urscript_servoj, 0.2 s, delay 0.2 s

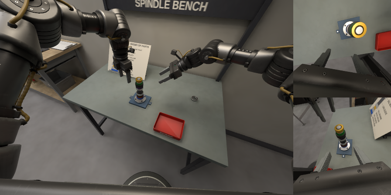R joints 99 28 -107 78 -31 33 -106, 649 -63 239, 6 76 -64, 100 -9 -1, 72. L joints 117 6 -129 69 -66 38 -74, 630 152 244, 0 0 -100, -71 -70 0, 70. Torso joints 750. Camera 129 3 625, 67 3 -74, 4 -100 0
servoj([1.7259, 0.4862, -1.8626, 1.3613, -0.5382, 0.5836, -1.8421]) # right
rq_move(88) # right
servoj([2.0449, 0.1062, -2.2524, 1.2091, -1.1487, 0.6549, -1.2867]) # left
rq_move(93) # left
set_torso([0.750])

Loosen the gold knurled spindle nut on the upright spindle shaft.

servoj([1.7275, 0.4869, -1.8621, 1.3632, -0.5381, 0.5822, -1.8419]) # right
servoj([2.0286, -0.0155, -2.3125, 1.0634, -1.1228, 0.7492, -2.1560]) # left
